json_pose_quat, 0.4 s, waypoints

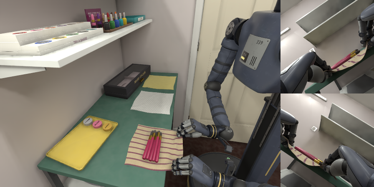R 394 90 476, 90 3 -44, 44 1 90, 0, tips 15 41 125, 21 50 126, 4 48 125, -13 47 122, -28 49 110. L 435 241 470, 82 -33 -47, -43 17 -88, 0, tips 15 -41 125, 23 -49 125, 4 -47 126, -12 -47 122, -27 -49 109. Base. Camera 524 623 1021, 8 -86 -50, -100 -6 -6
{"right": {"position": [0.394, 0.090, 0.476], "rotation": [0.368, 0.591, 0.608, 0.382], "gripper": 0.000, "thumb": [0.015, 0.041, 0.125], "index": [0.021, 0.050, 0.126], "middle": [0.004, 0.048, 0.125], "ring": [-0.013, 0.047, 0.122], "little": [-0.028, 0.049, 0.110]}, "left": {"position": [0.435, 0.241, 0.470], "rotation": [0.287, -0.479, 0.711, -0.428], "gripper": 0.000, "thumb": [0.015, -0.041, 0.125], "index": [0.023, -0.049, 0.125], "middle": [0.004, -0.047, 0.126], "ring": [-0.012, -0.047, 0.122], "little": [-0.027, -0.049, 0.109]}, "base": [0.000, 0.000, 0.000]}

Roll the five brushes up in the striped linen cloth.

{"right": {"position": [0.394, 0.089, 0.480], "rotation": [0.344, 0.610, 0.620, 0.354], "thumb": [0.017, 0.063, 0.116], "index": [0.020, 0.038, 0.120], "middle": [0.005, 0.042, 0.122], "ring": [-0.013, 0.047, 0.121], "little": [-0.027, 0.049, 0.110]}, "left": {"position": [0.437, 0.243, 0.474], "rotation": [0.269, -0.495, 0.724, -0.399], "thumb": [0.017, -0.064, 0.115], "index": [0.020, -0.038, 0.121], "middle": [0.005, -0.041, 0.123], "little": [-0.027, -0.050, 0.109]}}
